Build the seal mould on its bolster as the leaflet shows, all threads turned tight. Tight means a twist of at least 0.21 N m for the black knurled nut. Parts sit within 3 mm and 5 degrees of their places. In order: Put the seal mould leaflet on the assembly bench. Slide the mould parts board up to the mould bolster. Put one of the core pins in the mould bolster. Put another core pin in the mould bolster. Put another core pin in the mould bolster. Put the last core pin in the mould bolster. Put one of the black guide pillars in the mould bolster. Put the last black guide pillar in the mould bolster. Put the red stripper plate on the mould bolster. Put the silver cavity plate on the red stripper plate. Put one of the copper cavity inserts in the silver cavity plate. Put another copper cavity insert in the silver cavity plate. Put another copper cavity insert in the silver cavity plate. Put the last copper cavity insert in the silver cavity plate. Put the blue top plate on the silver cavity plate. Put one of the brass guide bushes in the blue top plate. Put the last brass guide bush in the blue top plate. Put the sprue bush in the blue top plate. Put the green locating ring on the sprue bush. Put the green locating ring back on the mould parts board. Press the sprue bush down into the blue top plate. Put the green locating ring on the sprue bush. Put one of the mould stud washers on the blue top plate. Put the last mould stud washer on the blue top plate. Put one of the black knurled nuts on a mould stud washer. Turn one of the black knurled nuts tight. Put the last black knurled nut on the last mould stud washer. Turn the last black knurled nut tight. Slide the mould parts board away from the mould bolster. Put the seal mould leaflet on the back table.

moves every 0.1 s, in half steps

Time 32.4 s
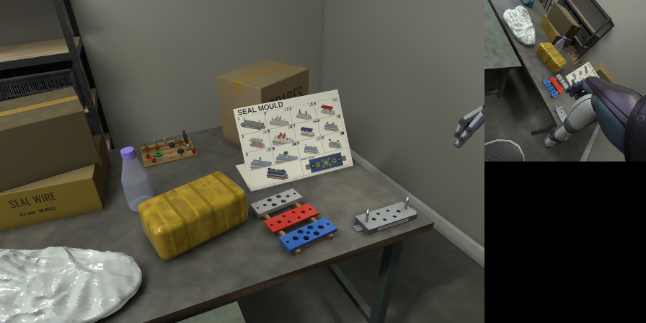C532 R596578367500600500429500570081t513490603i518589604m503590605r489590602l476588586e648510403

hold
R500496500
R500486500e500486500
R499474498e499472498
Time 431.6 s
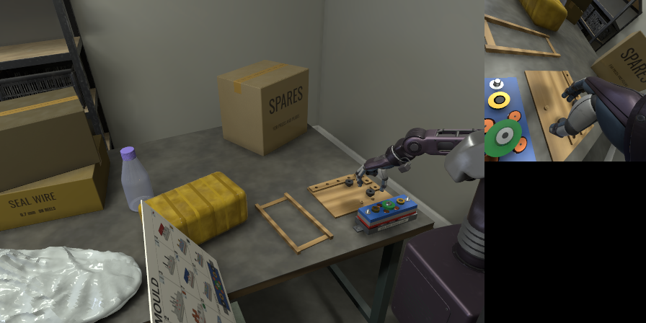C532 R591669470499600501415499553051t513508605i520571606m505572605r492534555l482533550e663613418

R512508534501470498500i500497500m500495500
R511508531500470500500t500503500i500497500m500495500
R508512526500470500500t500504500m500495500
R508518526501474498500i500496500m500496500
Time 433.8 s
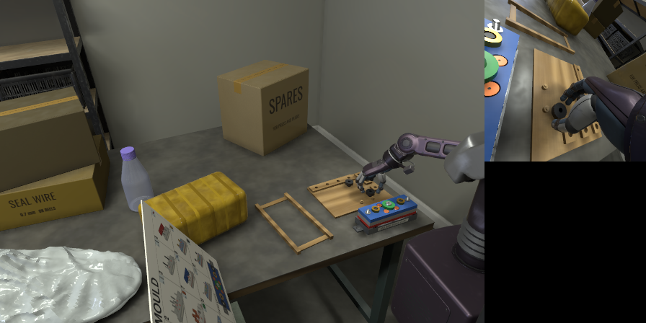C532 R595681480500600500404500527036t512515605i520563605m505564605r492534556l482533550e656626424

R499502497
R499500497
Rt500506499i500496500m500495500
hold
Rt500505500
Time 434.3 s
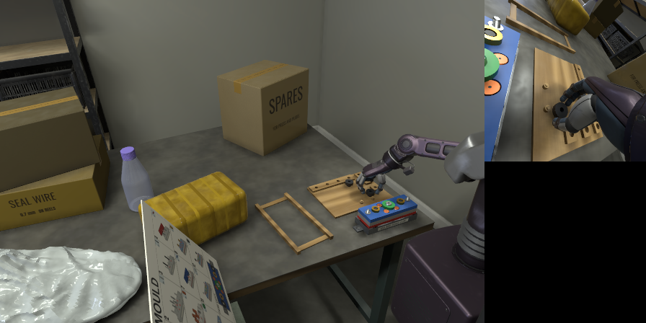C532 R595682480500600500404500527029t513519604i520560605m505560605r492534556l482533550e656626424

Rt500503500i500496500m500495500
Rt500503500
Rt500504500i500497500m500495500
Rt500499500i500501500m500495500
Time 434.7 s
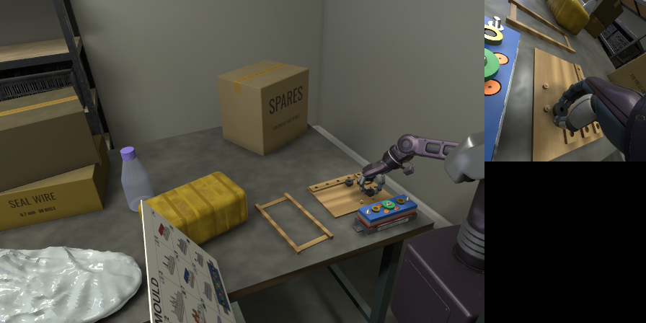C532 R595682480500600500404500527023t513521604i520557605m505556605r492534556l482533550e656626424

Rt500503500i500499500m500499500
Rt501512497i499495499m500496498r500500498l501500499
Rt502517495i499493498m500495497l501500498
Rt501513497i499494499r500500497
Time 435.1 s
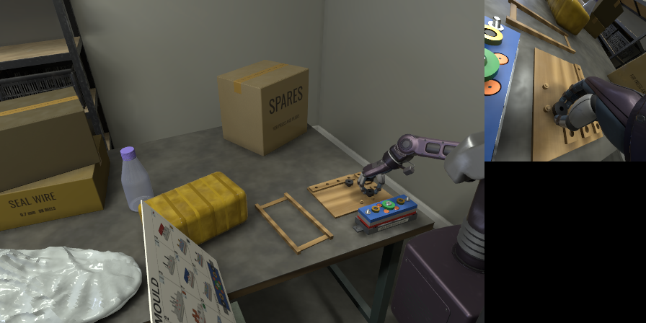C532 R595682480500600500404500527020t513523604i520557605m505554605r492534555l482533549e656626424

Rt501513496i499493498m500494497l501500498
Ri499492498r500500498l500500498
Rt501515496i499491498m500492498r500500498
Ri499491498r500500498l500500498
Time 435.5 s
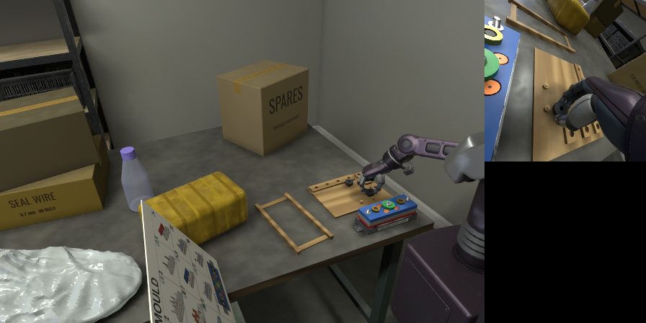C532 R595682480500600500404500527019t513524604i520557605m505554605r492533552l482533547e656626424

R499496497t501516495m500492497r500500498
R501482496t502517495i499491498r500500498l500501498
R506464489t502518494r500500498
R523450470501502498500r500501498l500501498
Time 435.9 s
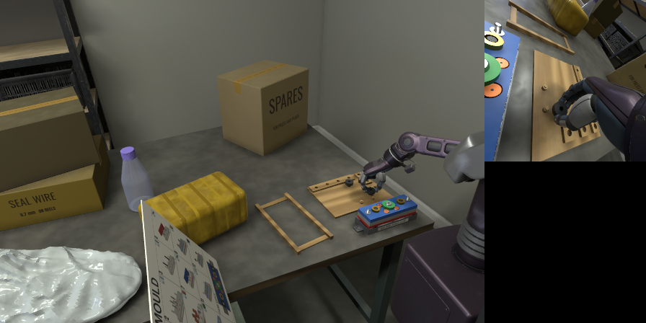C532 R595678480500600500404500527019t512523604i520556605m505554605r492533550l482534544e657625423

R541444448501506498500i499490497m499492497e562462460
R554450434500508500500t502519493m499491496r500501499l500501499e575466447
R560458427499508502500t502521493i498488497m499490496e581476434
R558464429499506502500i498488496r500501499
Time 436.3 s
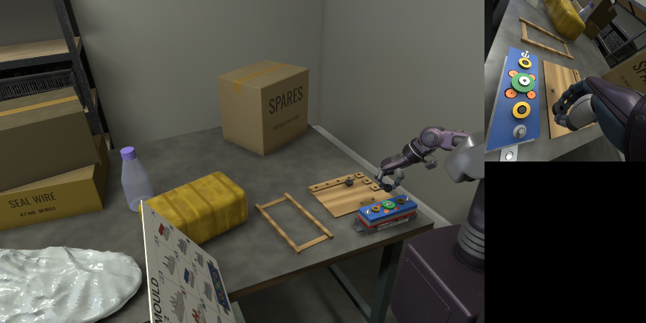C532 R606669468500600501405500531018t512524604i520557605m504553605r492534548l482535543e672618412

R551472437498506499500m500491496
R537484453t503520493
R523496470498504499500
R509502486r499501499
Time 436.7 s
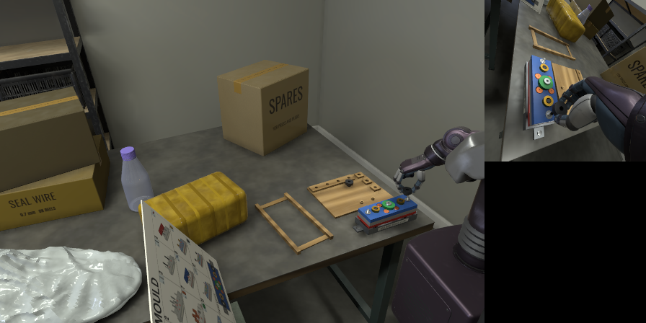C532 R614665458500600500406500535018t512524604i520556605m504553605r492535547l482535543e681618403

R502502494
hold
hold
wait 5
R501500498499500502500
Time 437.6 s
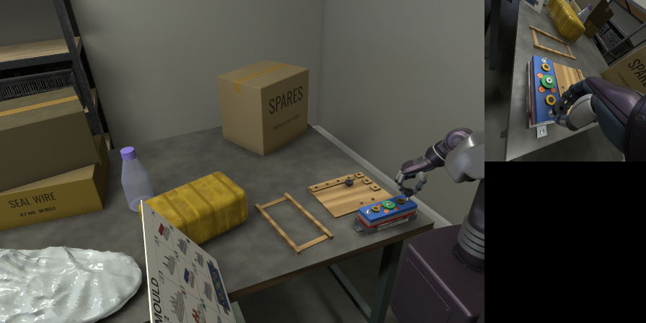C532 R615665457500600500406500535018t512524604i520556605m504553605r491536547l482535543e681619402

R501502498
R501504498499500502500
R501504498497498501500
R501506498
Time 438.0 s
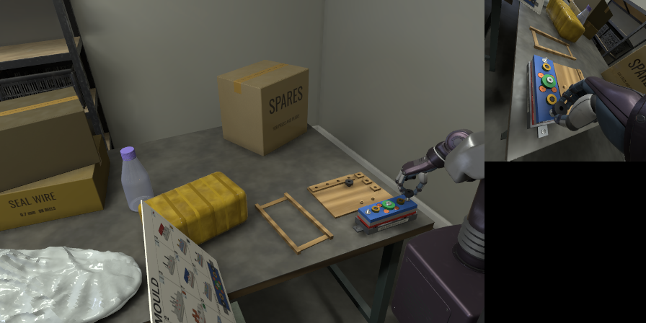C532 R615666457499600499406499535018t512524604i520556605m504553605r491536547l482535543e682619402

R500508500500500500500
hold
hold
hold
R498502499
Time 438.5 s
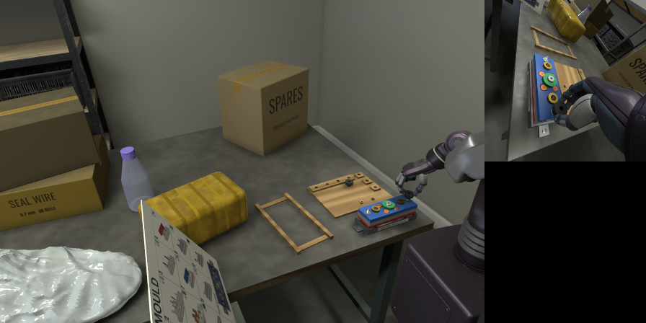C532 R615667457498600498406499535018t513524604i520556605m504553605r491536547l482535543e682620402

R498504499
Rm500492497
R498500499
hold
hold
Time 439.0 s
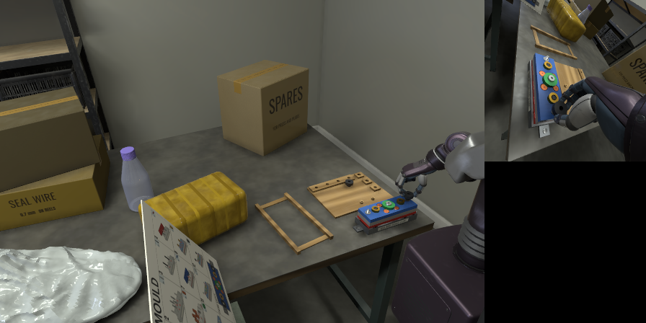C532 R615668457498600499406499535018t513524604i520556605m504553605r491536547l482535543e682620402

R499500497500516500500
R499500497500532500500
R499500497500538500500
R499500497500538500500
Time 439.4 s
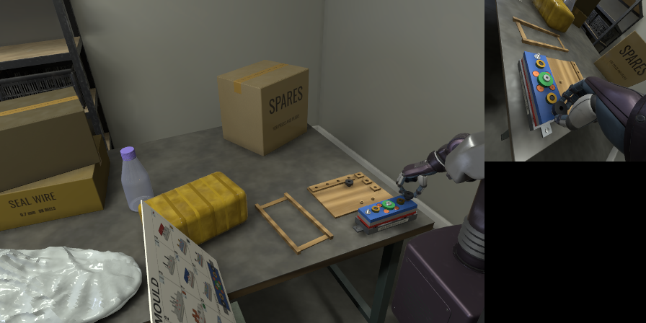C532 R615668457498600499416499553018t512524604i520556605m504553605r491536547l482535543e683620400

R499500497500538500500
R499500497500538500500e505490491
R499500497500540500500
R499500497500540500500
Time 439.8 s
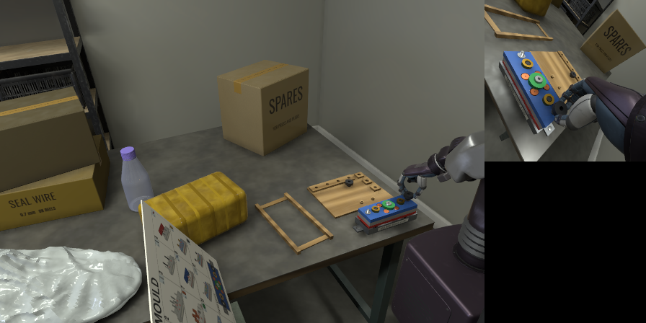C532 R615668457498600500433499574018t512524604i520556605m504553605r491536547l482535543e684618399

R499500497500540500500
R499500497500536500500t502516495i498491497m500494498
R496500499500524500500t501505498i499497499m500498499
Rt500499500i500501500m500501500
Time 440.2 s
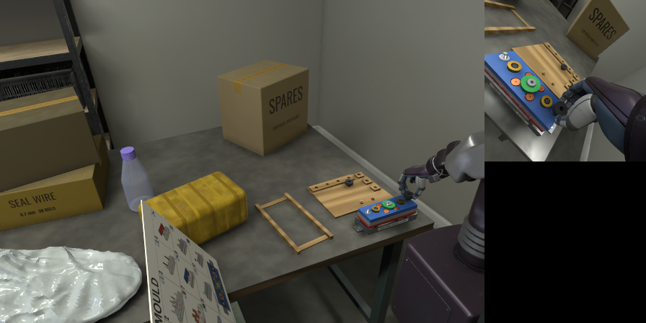C532 R615668456498600501450498587019t512523604i520556605m504553605r491536547l482535543e684618399

R498500499t500497500i500503500m500503500
Rt501496500i500505500m500505500
Rt501493500i500508500m500510500r500499503l501498502
Ri500504500m501507500l501498503
